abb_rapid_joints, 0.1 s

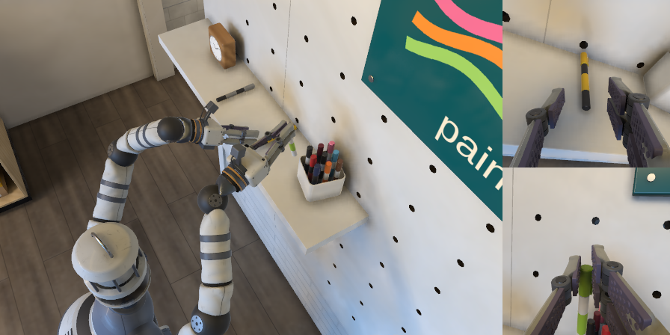R joints 162 5 94 52 57 50 50, 528 15 1497, 94 24 24, 23 -97 8, 12. L joints 150 41 103 82 82 79 58, 529 199 1293, 89 -19 -41, -2 -93 38, 50. Torso joints 402. Camera 118 -564 2330, 28 51 -81, 87 -49 0
T_ROB_R: MoveAbsJ [161.8,4.9,94.3,52.1,57.3,49.8,49.6], vmax, fine, tool0;
T_ROB_R: g_MoveTo 11.9;
T_ROB_L: MoveAbsJ [150.2,41.4,103.3,82.4,81.6,78.5,58.2], vmax, fine, tool0;
T_ROB_L: g_MoveTo 50.2;
Set_torso [402.0];

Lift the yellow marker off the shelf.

T_ROB_R: MoveAbsJ [160.8,6.9,96.9,55.0,48.0,51.4,45.8], vmax, fine, tool0;
T_ROB_R: g_MoveTo 7.1;
T_ROB_L: MoveAbsJ [151.2,39.0,102.3,80.4,80.9,81.0,60.3], vmax, fine, tool0;
